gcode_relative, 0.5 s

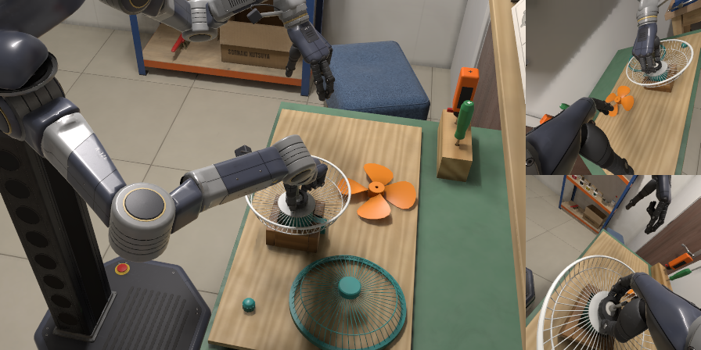R 511 -16 122, 0 0 -100, 10 100 0, 39, tips 16 19 124, 24 73 125, 6 74 125, -10 41 61, -21 40 54. L 480 257 218, 0 -1 -100, -81 58 0, 96, tips 15 12 123, 24 -106 124, 7 -106 125, -10 -40 66, -21 -39 60. Base. Camera 641 -917 1052, -16 70 -69, 98 22 0

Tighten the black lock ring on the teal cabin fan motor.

T1 G91 G1 X0.5 Y-0.4 Z0.0 A0.1 B0.2 C-28.0 S25.8
T1 M100 (thumb) -1.4 -20.0 7.2
T1 M100 (index) 1.2 10.2 2.3
T1 M100 (middle) 0.5 8.3 3.4
T1 M100 (ring) 0.1 1.0 -3.1
T1 M100 (little) -1.0 0.9 -2.7
T2 G91 G1 X0.2 Y0.4 Z-0.2
